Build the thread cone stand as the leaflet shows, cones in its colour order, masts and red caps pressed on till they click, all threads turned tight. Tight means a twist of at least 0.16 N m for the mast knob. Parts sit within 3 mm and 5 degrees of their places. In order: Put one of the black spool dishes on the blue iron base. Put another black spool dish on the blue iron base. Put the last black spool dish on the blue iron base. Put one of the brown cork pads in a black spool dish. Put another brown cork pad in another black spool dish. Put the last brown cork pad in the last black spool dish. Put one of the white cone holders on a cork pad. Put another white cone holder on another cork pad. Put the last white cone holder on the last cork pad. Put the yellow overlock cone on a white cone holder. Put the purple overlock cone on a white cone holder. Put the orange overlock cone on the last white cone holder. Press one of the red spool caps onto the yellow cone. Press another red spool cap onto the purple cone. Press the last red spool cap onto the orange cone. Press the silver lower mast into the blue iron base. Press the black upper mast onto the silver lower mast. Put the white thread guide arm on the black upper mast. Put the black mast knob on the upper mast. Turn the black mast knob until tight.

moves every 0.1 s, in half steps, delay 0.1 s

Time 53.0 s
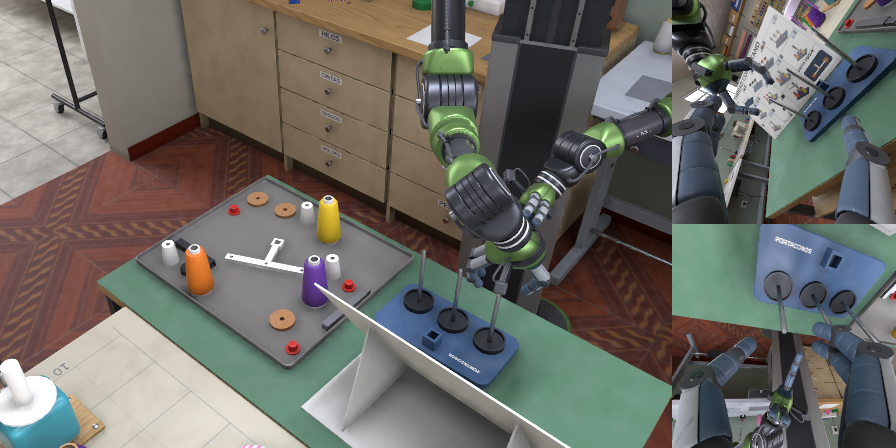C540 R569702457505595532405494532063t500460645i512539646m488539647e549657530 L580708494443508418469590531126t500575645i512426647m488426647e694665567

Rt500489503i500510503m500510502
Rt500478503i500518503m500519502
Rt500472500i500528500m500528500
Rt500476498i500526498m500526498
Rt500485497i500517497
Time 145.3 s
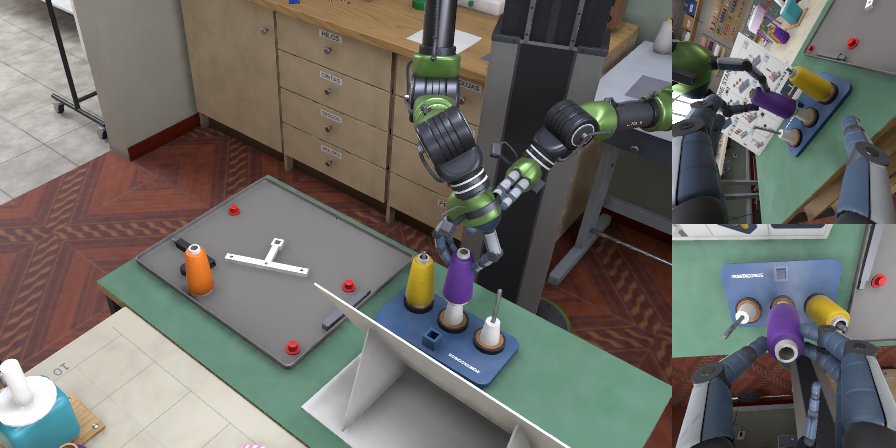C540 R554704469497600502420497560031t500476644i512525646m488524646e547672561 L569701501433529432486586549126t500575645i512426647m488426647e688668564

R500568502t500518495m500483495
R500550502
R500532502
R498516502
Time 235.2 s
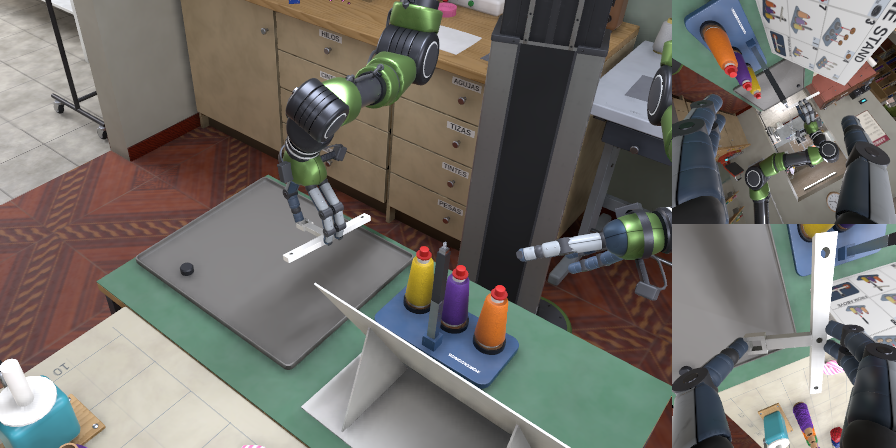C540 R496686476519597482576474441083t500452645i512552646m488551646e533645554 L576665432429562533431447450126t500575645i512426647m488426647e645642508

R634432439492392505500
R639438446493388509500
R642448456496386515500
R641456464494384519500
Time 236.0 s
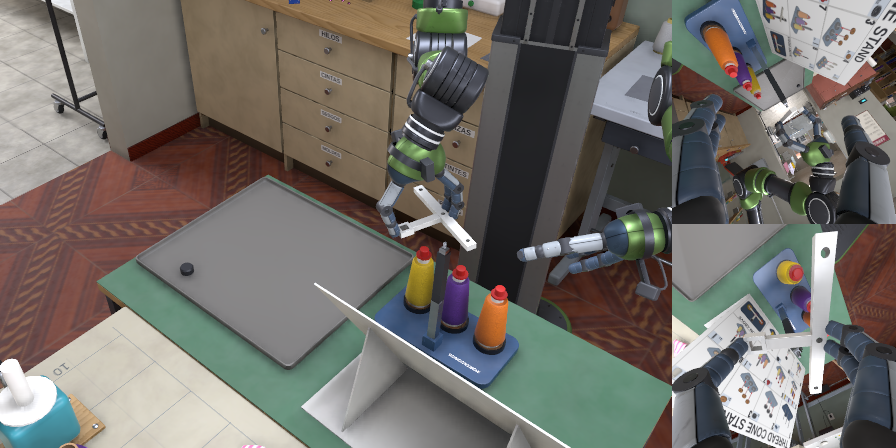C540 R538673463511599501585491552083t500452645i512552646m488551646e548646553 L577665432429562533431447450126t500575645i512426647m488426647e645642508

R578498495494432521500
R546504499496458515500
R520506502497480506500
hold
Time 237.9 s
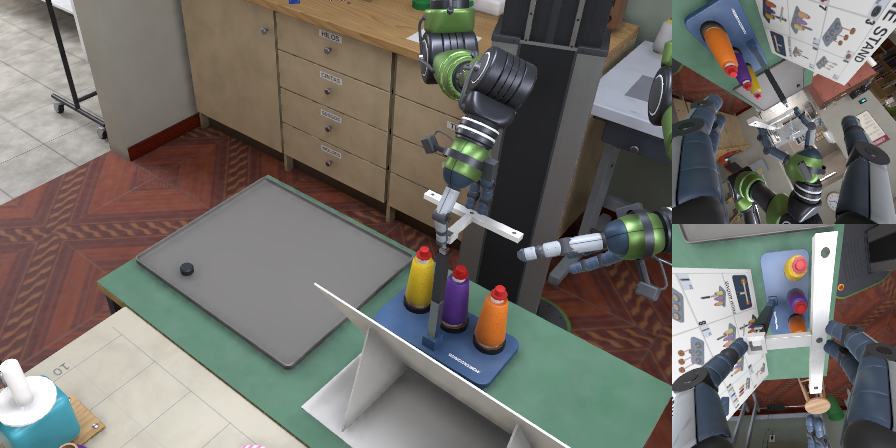C540 R547674462501600501564499577083t500452645i512552646m488551646e552647557 L577665432429562533431447450126t500575645i512426647m488426647e645642508

R494520501
R496526502502500498500
R498526504
R500524504
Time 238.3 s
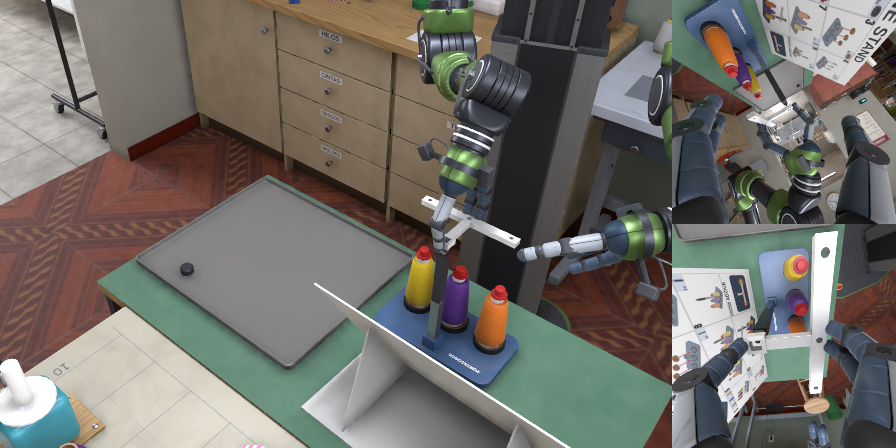C540 R547678462502600501564498577083t500452645i512552646m488551646e551648558 L577665432429562533431447450126t500575645i512426647m488426647e645642508

R500518504
R500514502
hold
hold
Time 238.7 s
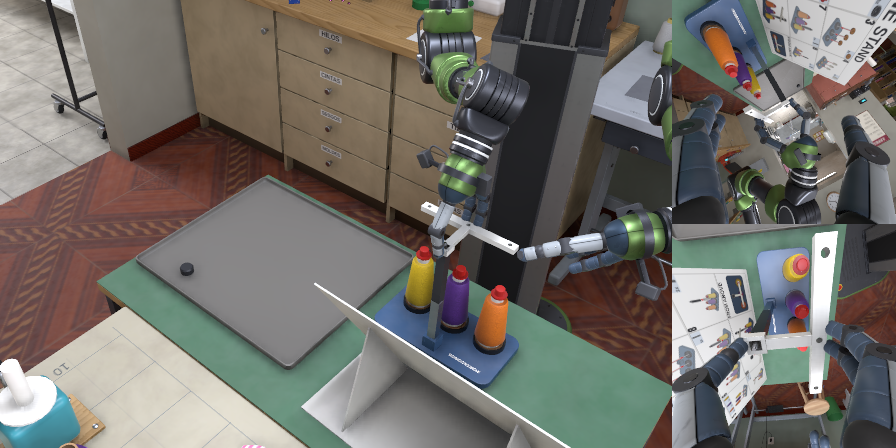C540 R547681462502600502564497577083t500452645i512552646m488551646e551648558 L577665432429562533431447450126t500575645i512426647m488426647e645642508

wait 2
R498498502500498500500t500518499i500484500m500484500
R498496502500496500500t500501500i500500501m500500501
Rt500499500i500501500m500501500
R500494502t500498500i500502500m500502500
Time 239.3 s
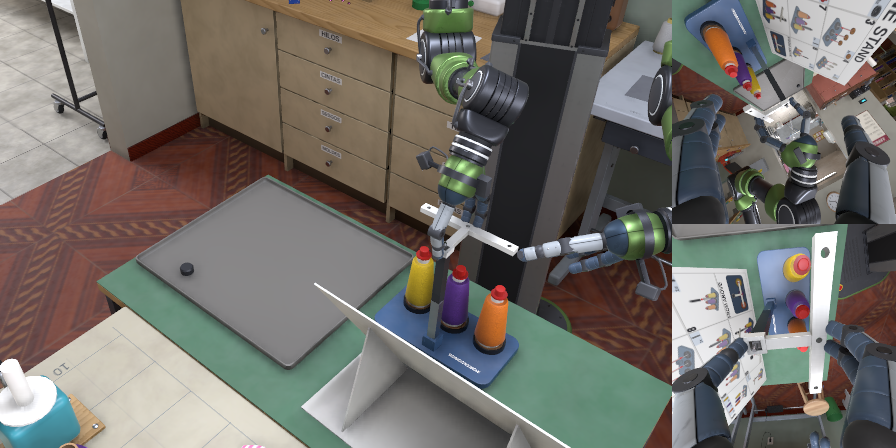C540 R547681462502600502563497578086t500450645i512554647m488553647e551648558 L577665432429562533431447450126t500575645i512426647m488426647e645642508

R500488502t500497500i500503500m500503500
R500476502498504500500t500490500i500507500m500507500
R500456502t500489500i500508500m500508500
R500440504t500492500i500504500m500504500
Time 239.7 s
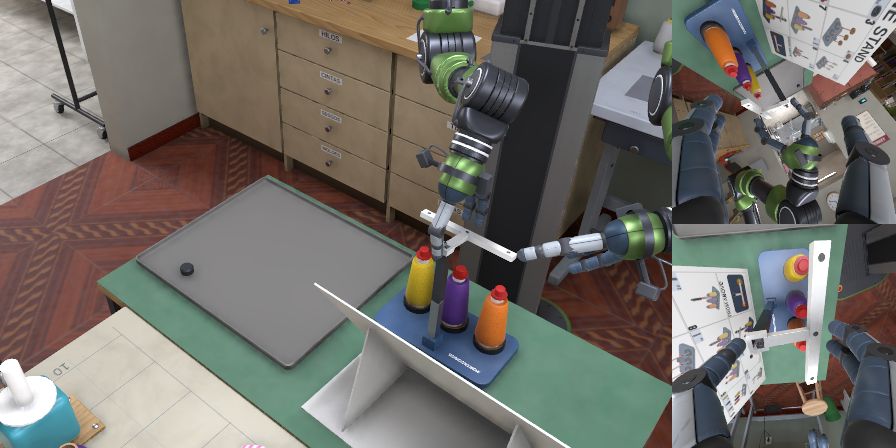C540 R547678462502600501563498578097t500444645i512558647m488558647e551648558 L577665432429562533431447450126t500575645i512426647m488426647e645642508

R500438504t500497500i500501500
R500448504i500499500m500499500
R500468502
Ri500499500
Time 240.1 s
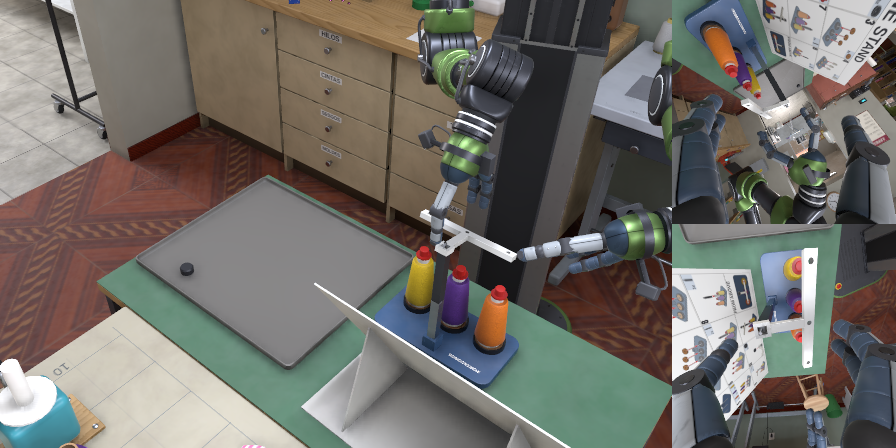C540 R547669462502600501564498577105t500439645i512561647m488560647e551647555 L577665432429562533431447450126t500575645i512426647m488426647e645642508

hold
hold
hold
B498497503
B493490510
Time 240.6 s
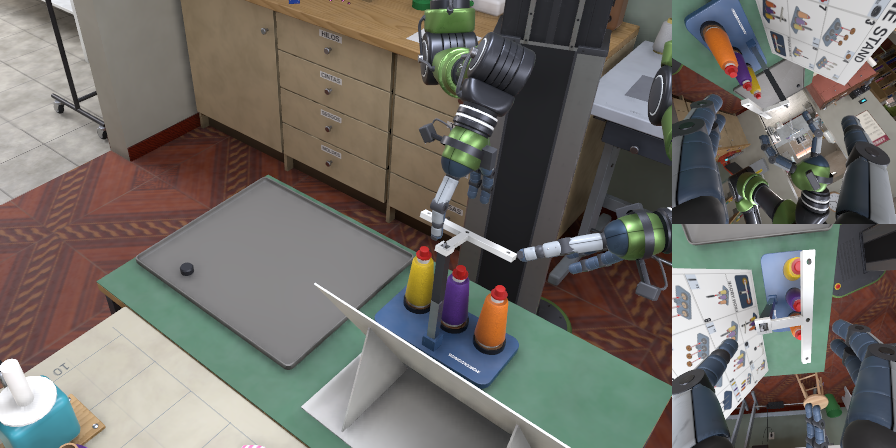C540 R547668462502600501564498577104t500439645i512560647m488560647e551647555 L577665432429562533431447450126t500575645i512426647m488426647e645642508

L498498504 B486479521
B479467532
B473457541
B469449548
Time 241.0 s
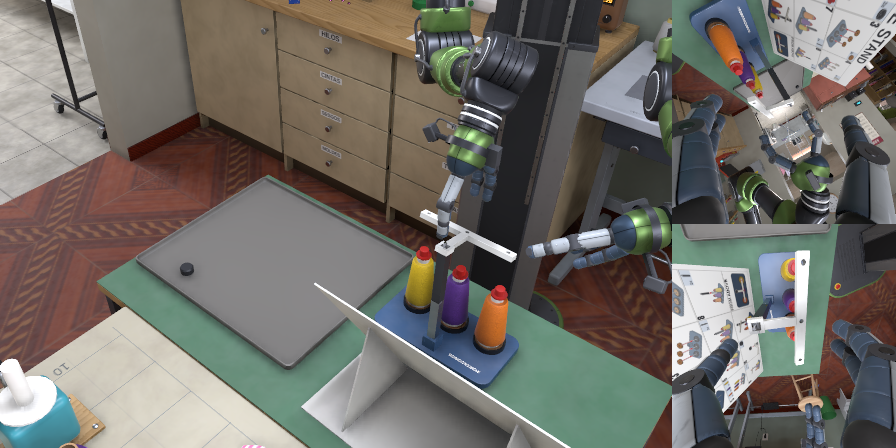C540 R549669467501600502558498581104t500439645i512560647m488560647e545647562 L581666438427561529435447446126t500575645i512426647m488426647e642642523

B466445552
B466443554
B467445553
B469449549
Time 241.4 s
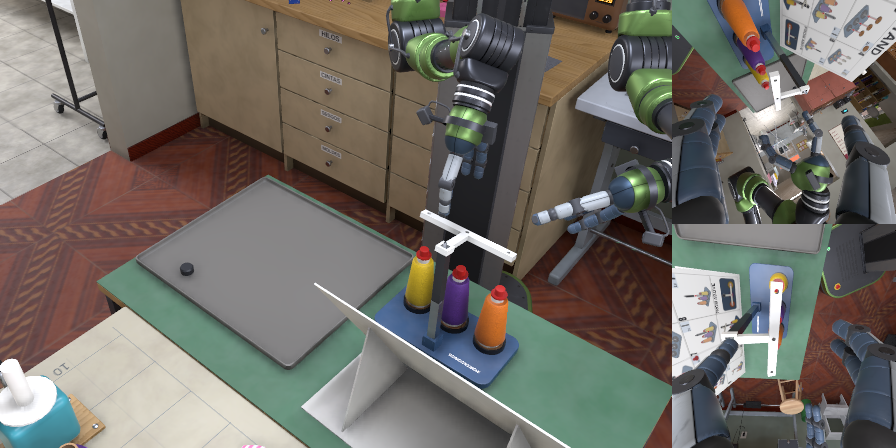C540 R549668481502600501546498589104t500439645i512560647m488560647e533647572 L584665457423562517443447437126t500575645i512426647m488426647e634642548

B473456543
B478465534
B485476524
B492488512
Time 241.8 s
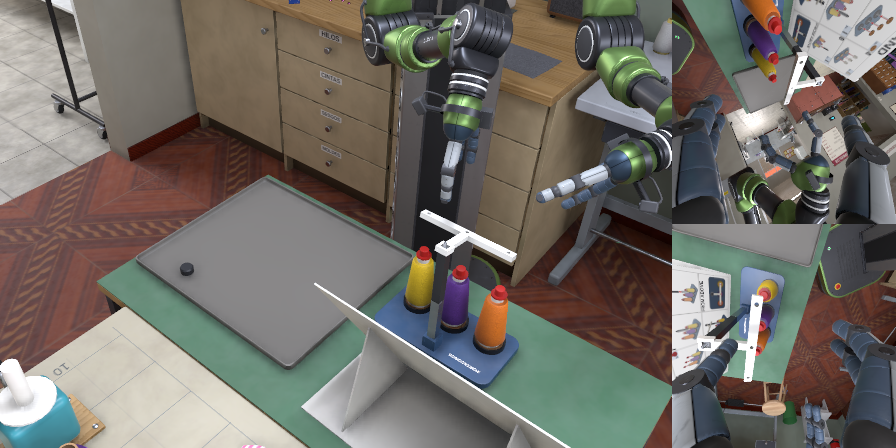C540 R548668490502600501535498594104t500439645i512560647m488560647e523647578 L586665471422562508451447430126t500575645i512426647m488426647e627642565

R506500499
hold
hold
hold
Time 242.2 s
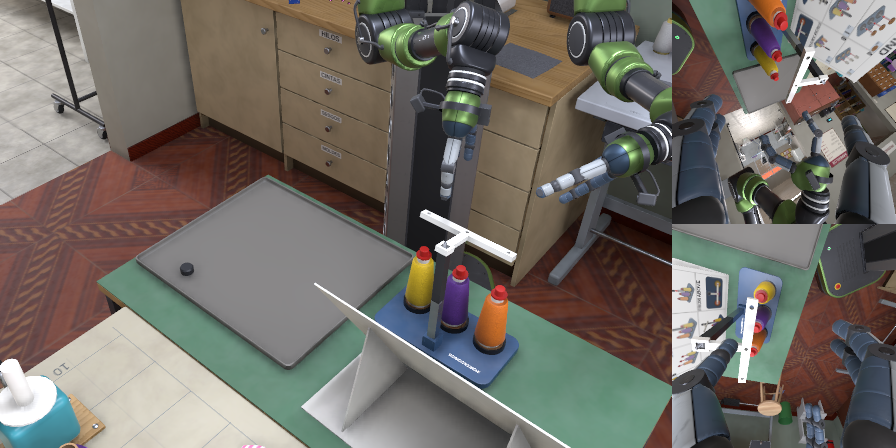C540 R550669489501600502534498594104t500439645i512560647m488560647e523647579 L588666471422562507452447430126t500575645i512426647m488426647e627642565

hold
hold
hold
hold
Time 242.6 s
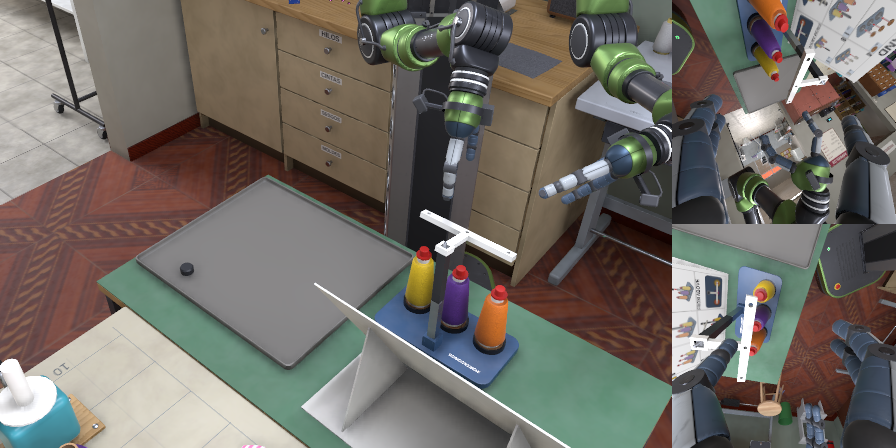C540 R549668491501600501534498594104t500439645i512560647m488560647e523647579 L587665472422562507452447430126t500575645i512426647m488426647e627642566

hold
hold
hold
hold
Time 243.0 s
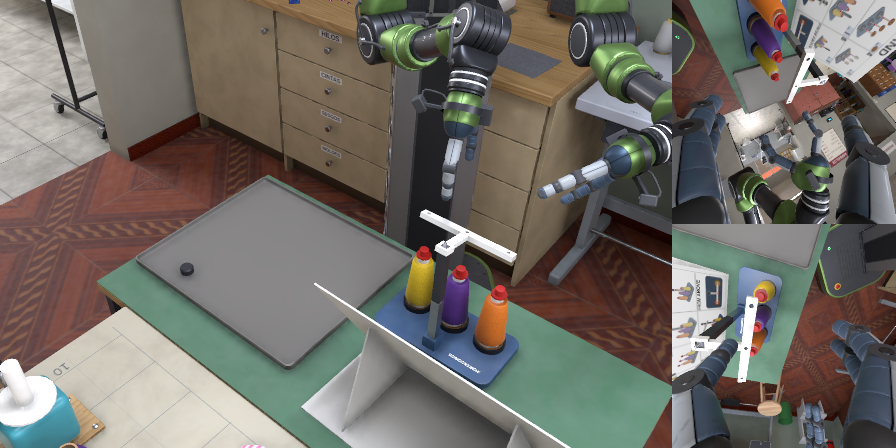C540 R549668490501600502534498594104t500439645i512560647m488560647e523647579 L587666471422562507452447430126t500575645i512426647m488426647e627642566

R492490505t500503501i500498500m500499500
R482484504500502500500t500511501i500490500m500490500
R456492505500508500500t500513500i500488500m500488500
R424510508500516500500t500511500i500488500m500488500
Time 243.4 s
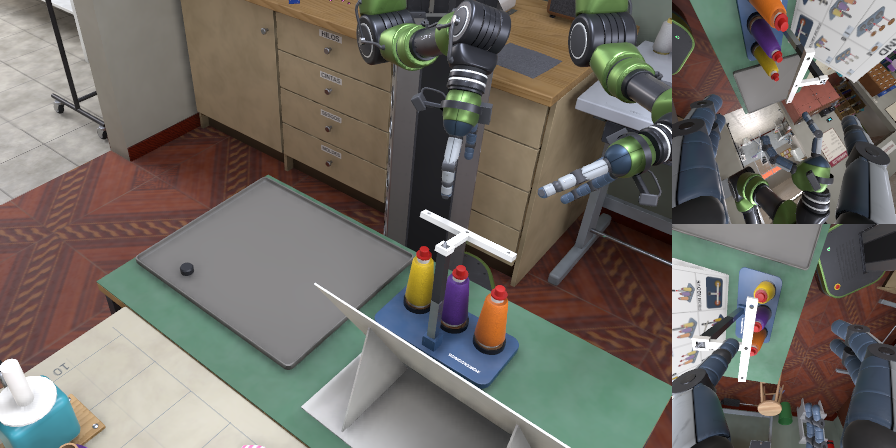C540 R547667490501600501535498594088t500447646i512552647m488553647e522647579 L587665472422562507452447430126t500575645i512426647m488426647e627642566

R393536514500522500500t500511500i500488500m500488500
R369554517500526500500t500512500i500488500m500488500
R357568518500528500500t500512500i500488500m500488500
R353574518500530500500t500512500i500488500m500488500
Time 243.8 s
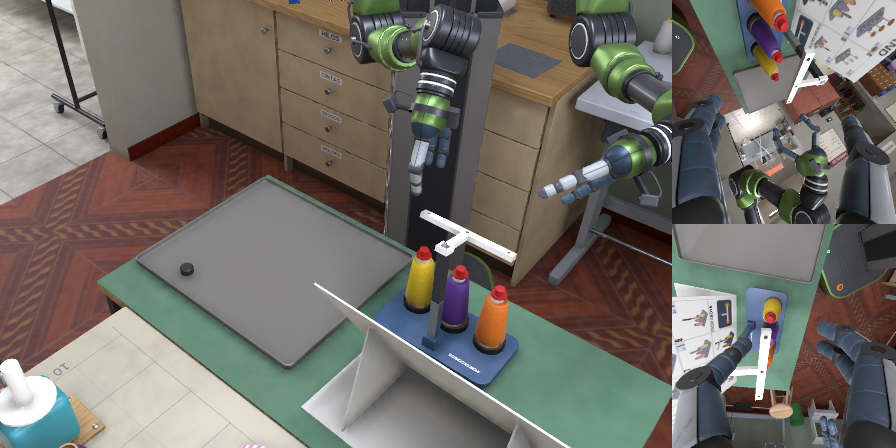C540 R528674492502600502548498588061t500461646i512539647m488539647e515649586 L587665472422562507452447430126t500575645i512426647m488426647e627642566

R353574518500530500500t500503500i500498500m500498500
R353574518500530500500t500513497i500490498m500490498
R355574518500530500500t500502500i500499500m500498500
R355574518500530502500t500513497i500490498m500490498
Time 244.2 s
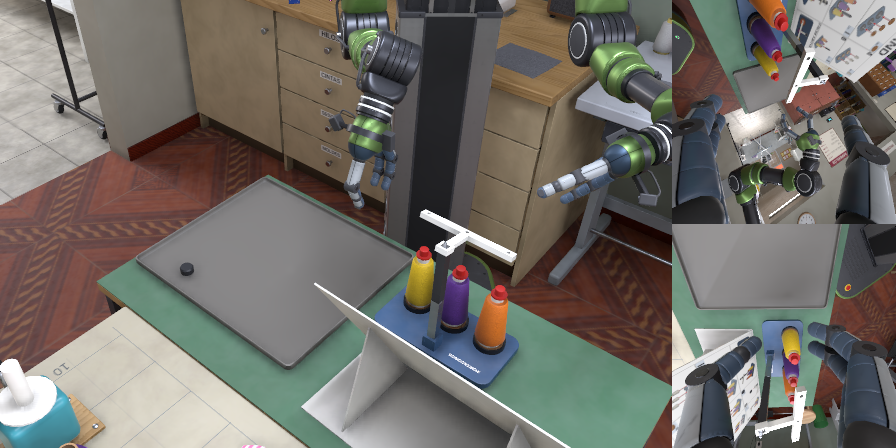C540 R504687495503600502562497579041t500472644i512530646m488530646e510651592 L587665472422562507452447430126t500575645i512426647m488426647e627642566

R355574518500530502500t500498501i500499501m500499501
R353574518500530502500t500507498i500494499m500494499
R353574518500532500500t500495501i500502501m500502501
R353574516500532500500t500496501
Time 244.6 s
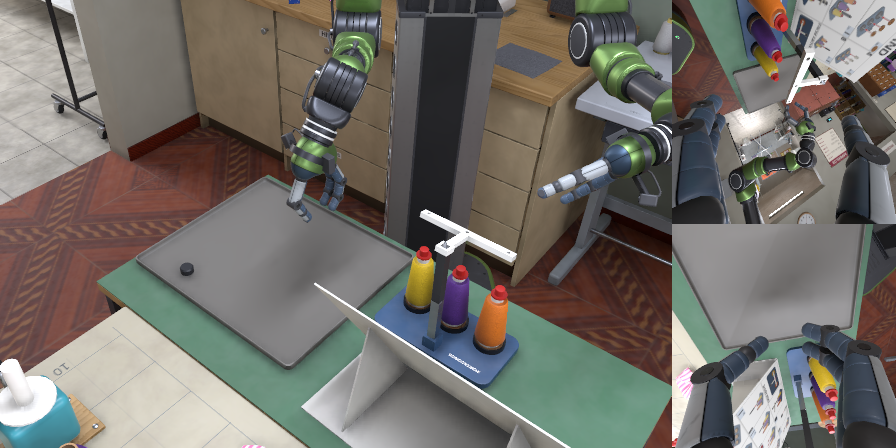C540 R483697498503600502573496568034t500475644i512526646m488527646e507651594 L587665472422562507452447430126t500575645i512426647m488426647e627642566

R355574516500532502500
R355574516500530502500
R355572516500530502500
R353572518500530502500
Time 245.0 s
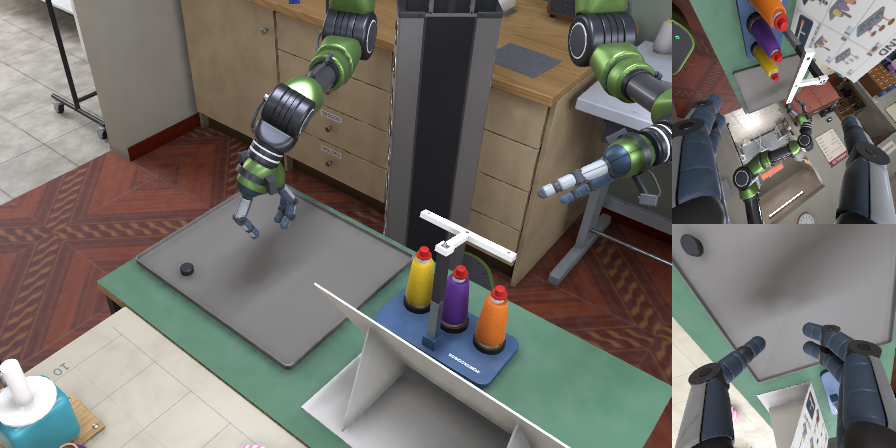C540 R459710500504600502584495554041t500470645i512529646m488529646e502650589 L587665472422562507452447430126t500575645i512426647m488426647e627642566

R353572516500530502500
R355572516500528502500
R363570515500528502500
R377568514500524502500
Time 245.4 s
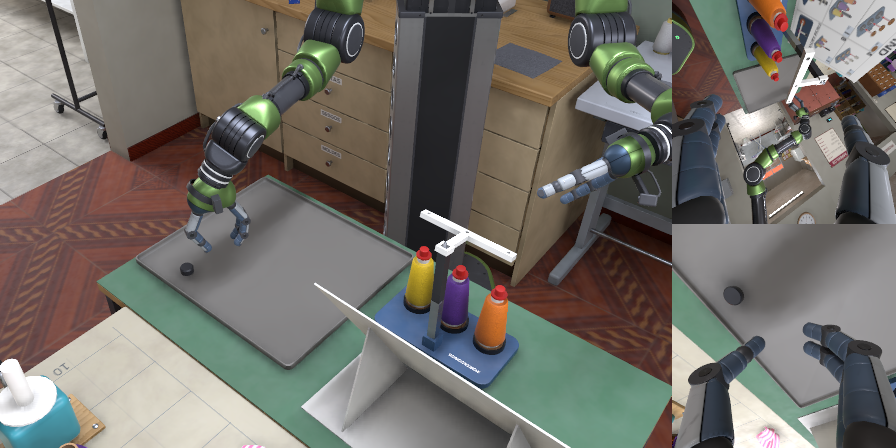C540 R435722503505600502592495540042t500470645i512529646m488529646e492646580 L587665472422562507452447430126t500575645i512426647m488426647e627642566

R409556510500518502500
R442540506500512502500
R472522503
hold
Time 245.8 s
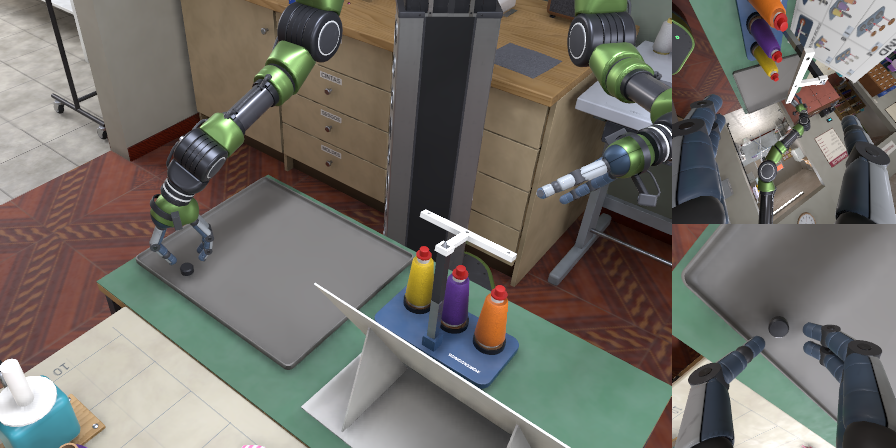C540 R420732505505600502595495529042t500470645i512529646m488529646e483641573 L587665471422562507452447430126t500575645i512426647m488426647e627642566

hold
R502496502
hold
hold
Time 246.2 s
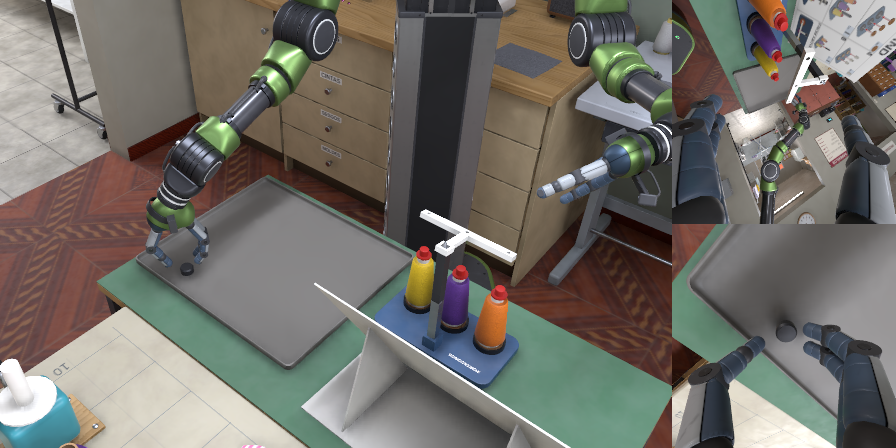C540 R420733505504600501596495529042t500470645i512529646m488529646e482641573 L587665472422562507452447430126t500575645i512426647m488426647e627642566

R502504502
R504512502
R504522502
R504528502
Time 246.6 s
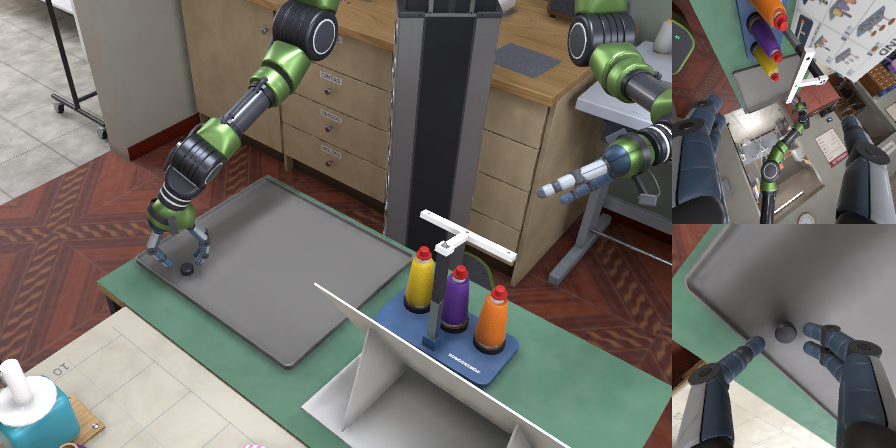C540 R420734505504600502596495529042t500470645i512529646m488529646e482640572 L587665472422562507452447430126t500575645i512426647m488426647e627642566

R504528502
R502522502
hold
hold
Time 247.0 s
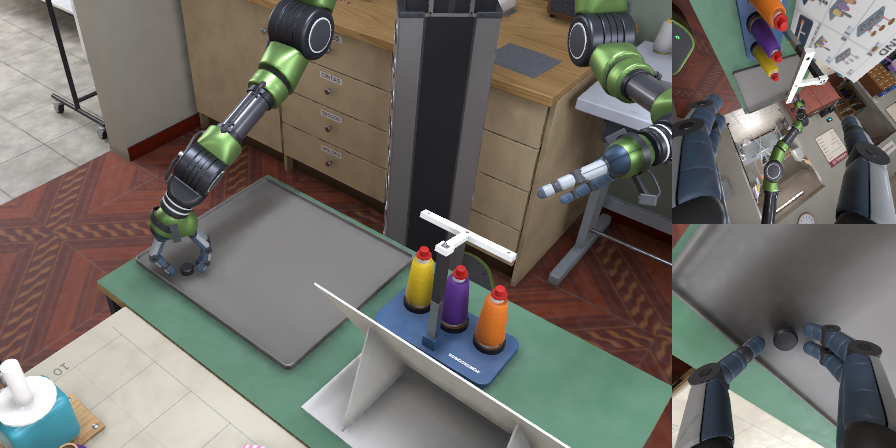C540 R420739505504600502595495529042t500470645i512529646m488529646e480638569 L587665471422562507452447430126t500575645i512426647m488426647e627642566

hold
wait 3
R502498502
R504498502
hold
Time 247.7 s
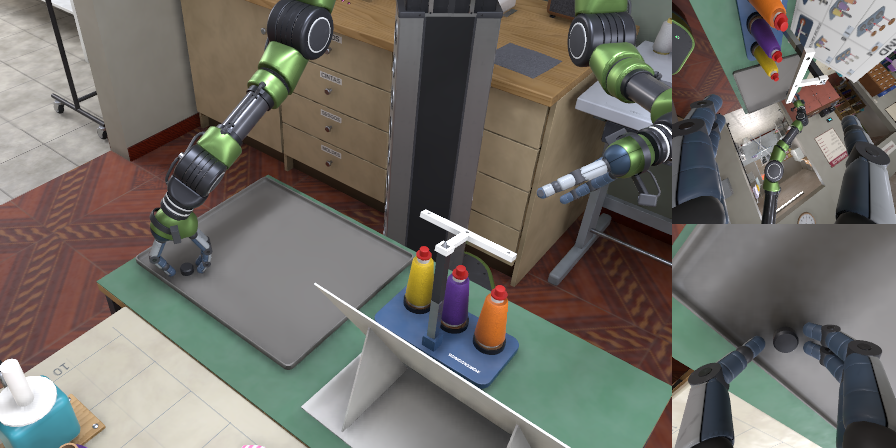C540 R420739505504600501596495529042t500470645i512529646m488529646e480638569 L587665472422562507452447430126t500575645i512426647m488426647e627642566

hold
hold
R500496504498498500500t500504500i500496500m500496500
R500496504498496500500t500505500i500495500m500495500
hold
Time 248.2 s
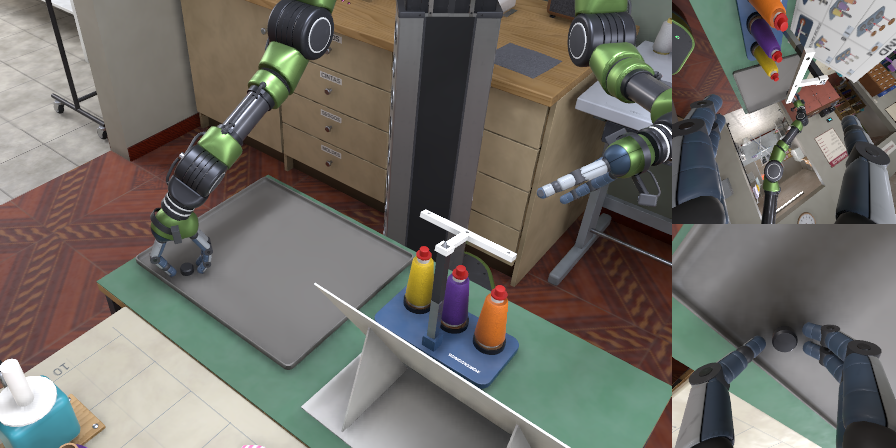C540 R421739505504600501595496530035t500474645i512525646m488526646e480639570 L587665472422562507452447430126t500575645i512426647m488426647e627642566

R502498502500496500500t500505500i500495500m500495500
R502498502t500505500i500495500m500495500
Rt500505500i500495500m500495500
Rt500505500i500495500m500495500
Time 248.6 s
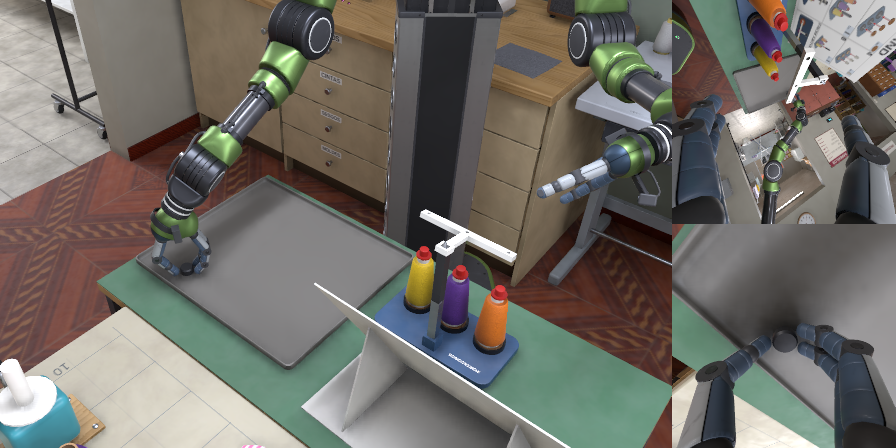C540 R421739505504600501595496532025t500479645i512521646m488521646e480639570 L587665472422562507452447430126t500575645i512426647m488426647e627642566

R502496502t500505500i500495500m500495500
R504484502t500500501i500499500m500495500
R512470499500498500500t500499500i500501500m500498500
R539450488500490502500t500512495i500491497m500492497
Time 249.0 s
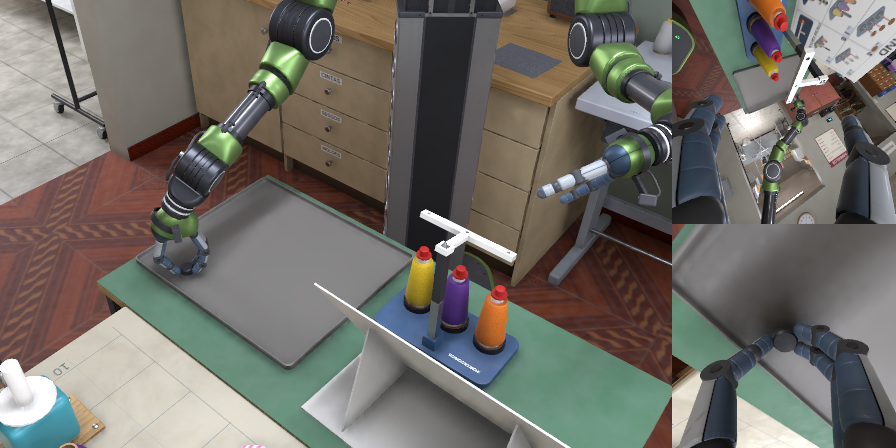C540 R421737505504600501595495532022t500479646i512519647m488517647e481640571 L587665472422562507452447430126t500575645i512426647m488426647e627642566

R570432476500482502500t500524489i500482494m500485494
R604422462500472500500t500521490i500484494m500487494
R626418454500466500500t500519492i500484494m500486494
R639420448500460500500t500521491i500481493m500483493
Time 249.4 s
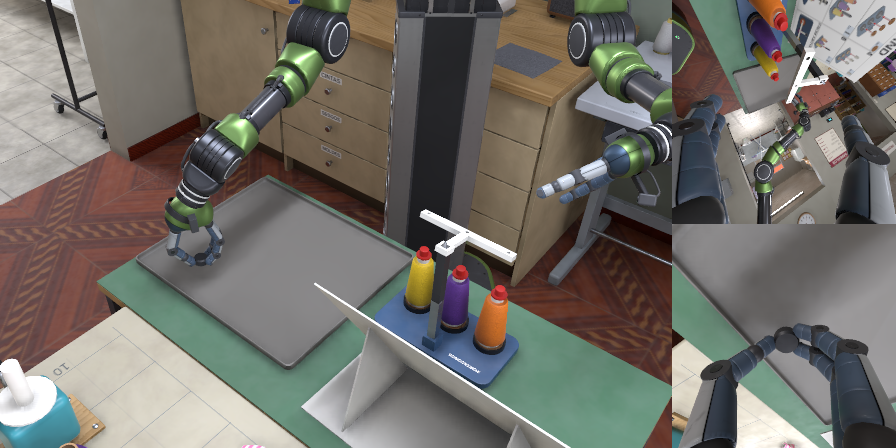C540 R437724498503600502589496546017t500484644i512518647m488517646e491645578 L587665472422562507452447430126t500575645i512426647m488426647e627642566

R643420446500458500500t500523489i500479491m500480492
R645420446500458498500t500526487i500476490m500478491
R645420446500458498500t500527486i500475489m500477490
R645420446500458498500
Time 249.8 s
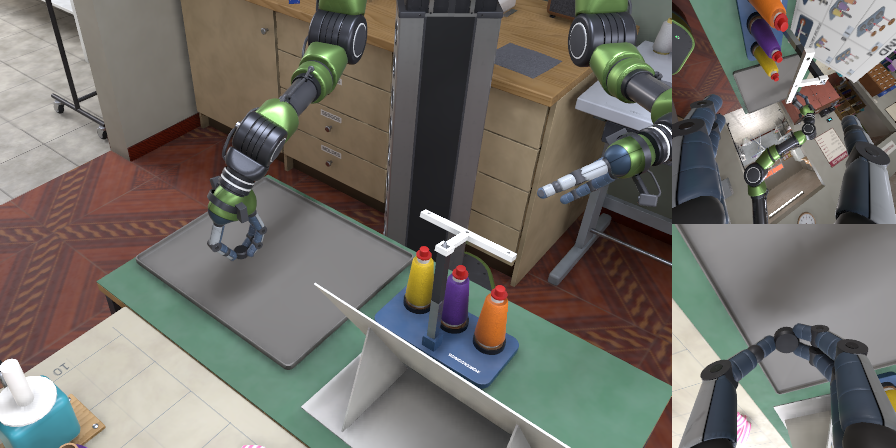C540 R458713490502600502577497563016t500484644i512518646m488516646e500648581 L587665472422562507452447430126t500575645i512426647m488426647e627642566

R645422446500458498500
R645420446502456498500
R645420444502456498500
R643420444500456498500
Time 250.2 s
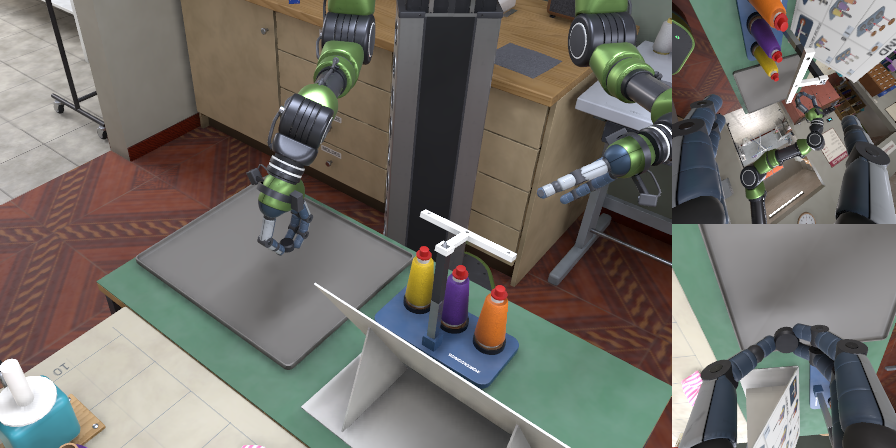C540 R481700480502600504559496580016t500484644i512518646m488516646e505647578 L587665472422562507452447430126t500575645i512426647m488426647e627642566

R643422446500458498500
R643420446500458498500
R643420448500458500500
R643420446500458500500
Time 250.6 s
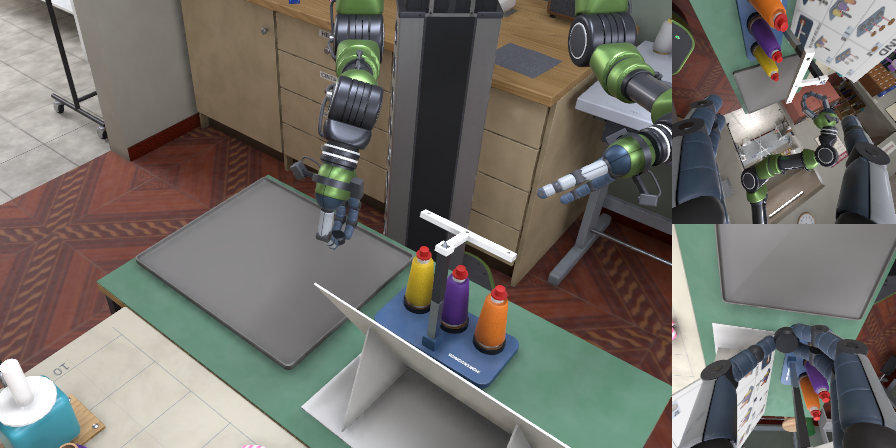C540 R505688471501600504539496592016t500484644i512518646m488516646e510645571 L587665472422562507452447430126t500575645i512426647m488426647e627642566

R643420446500458500500
R643420446500460498500
R639422448500460498500
R628440454500464498500
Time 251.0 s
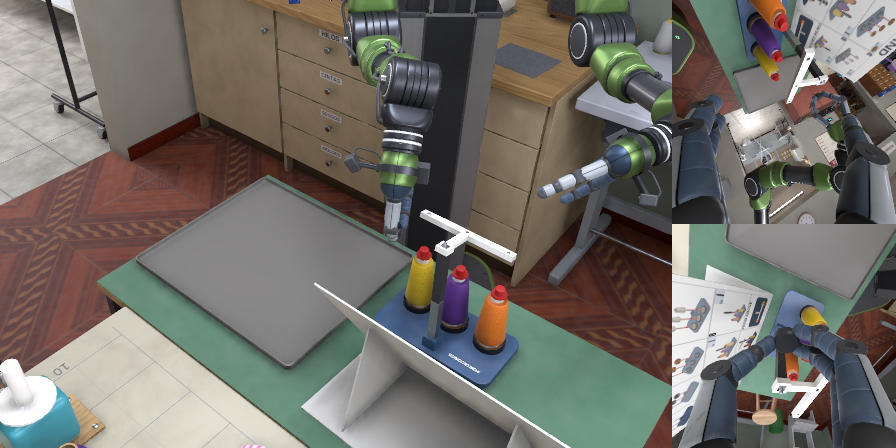C540 R528675461500600504516496599016t500484644i512518646m488516646e517639560 L587665472422562507452447430126t500575645i512426647m488426647e627642566

R606462462500470498500
R572490474500480498500
R539508488
R514512496
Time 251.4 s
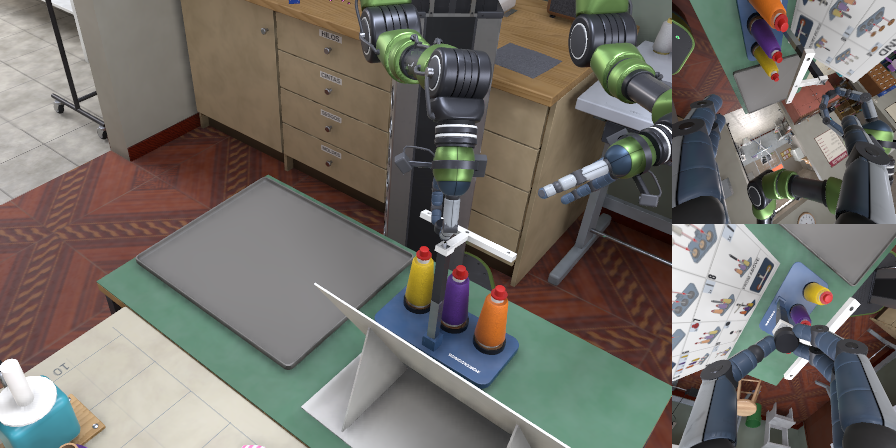C540 R543672456500600505502495600016t500484644i512518646m488516646e523634553 L587665471422562507452447430126t500575645i512426647m488426647e627642566

hold
hold
hold
hold
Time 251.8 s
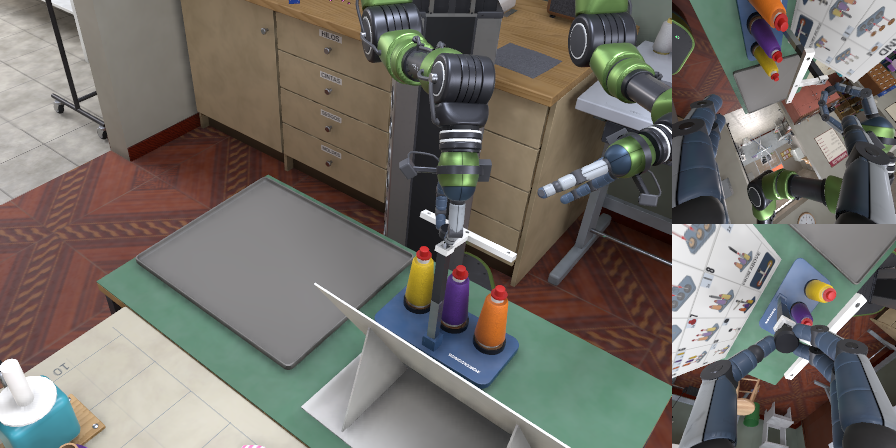C540 R543672455500600504502496600016t500484644i512518646m488516646e523634553 L587665472422562507452447430126t500575645i512426647m488426647e627642566

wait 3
R496500502
hold
Rt500526487i500475488m500477489
R498498502
hold
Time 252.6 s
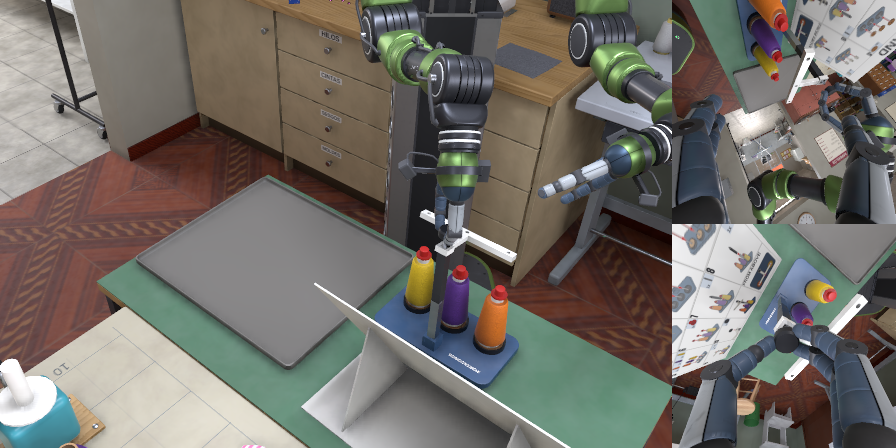C540 R543673455500600504502496600016t500484644i512517646m488516646e523634554 L587665472422562507452447430126t500575645i512426647m488426647e627642566

hold
R498500502500500502500
R498502504500500504500
R498506504
R498508504500500504500
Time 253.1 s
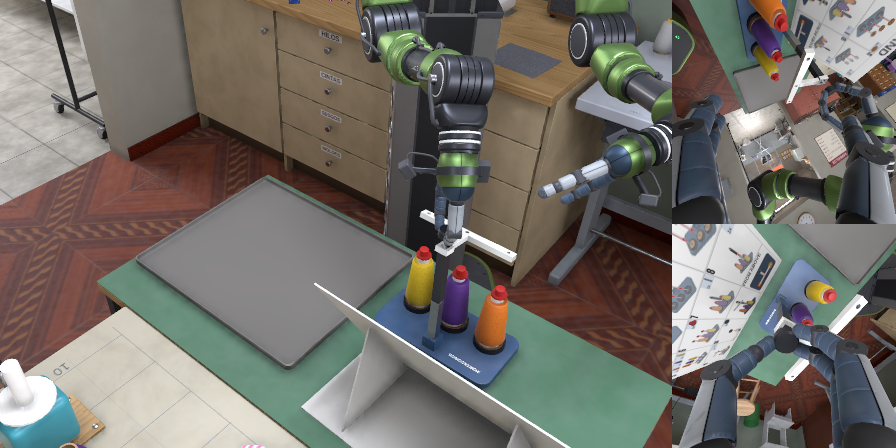C540 R542673455499600504502496600016t500484644i512517646m488516646e523634553 L587665472422562507452447430126t500575645i512426647m488426647e627642566

R498512502
R500514502
R500514502
R500512502
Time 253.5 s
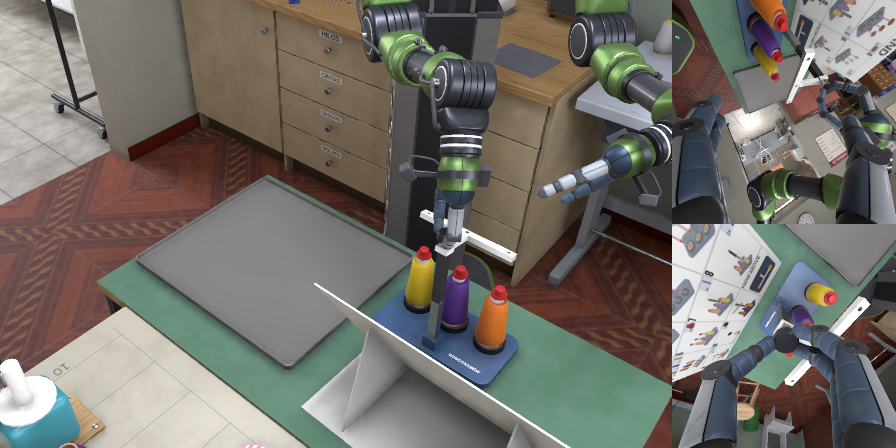C540 R542675455498600505502495600016t500484644i512517646m488516646e523634554 L587665472422562507452447430126t500575645i512426647m488426647e627642566

R498510502
R498506504500502500500
R498504504500514500500
R498500502500534500500
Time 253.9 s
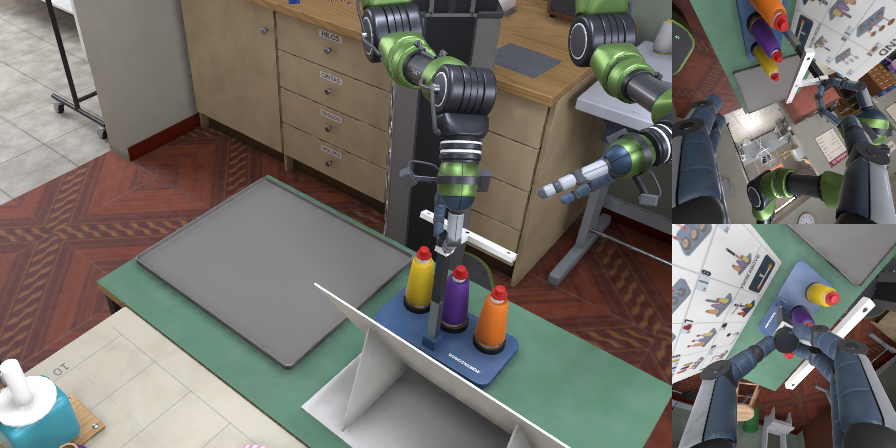C540 R542677456498600505503495600016t500484644i512517646m488516646e523634554 L587665472422562507452447430126t500575645i512426647m488426647e627642566

R498500502500560500500
R498500502500584500500
R496500502500600500500
R496500502500606502500
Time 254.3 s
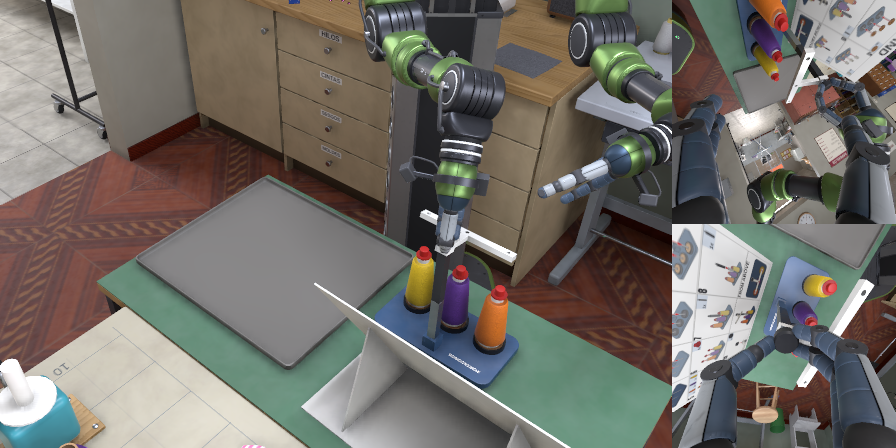C540 R542677456500600506543495590016t500484644i512517646m488516645e526631551 L587665472422562507452447430126t500575645i512426647m488426647e627642566

R496500502500608502500
R496500504500608502500
R496500504500608502500
R498500504500608502500
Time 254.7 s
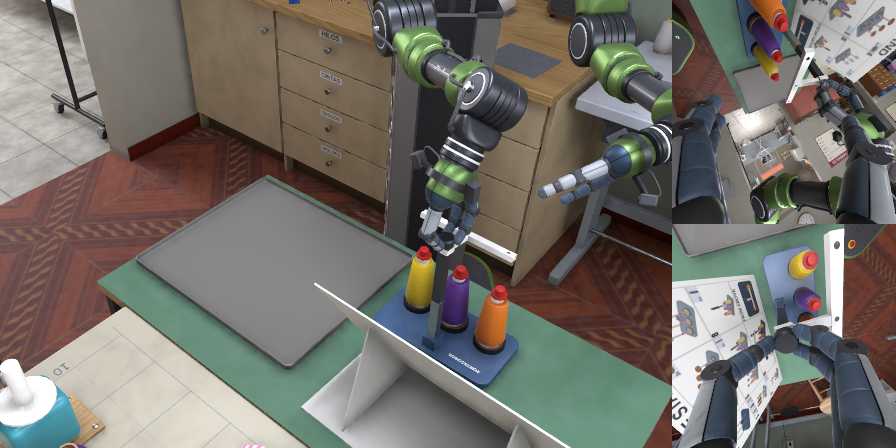C540 R542677456504600505587495550016t500484644i512517646m488516645e529625545 L587665472422562507452447430126t500575645i512426647m488426647e627642566

R498500504500608502500
R498500504500606500500
R498500504500596500500
R498500504500582500500
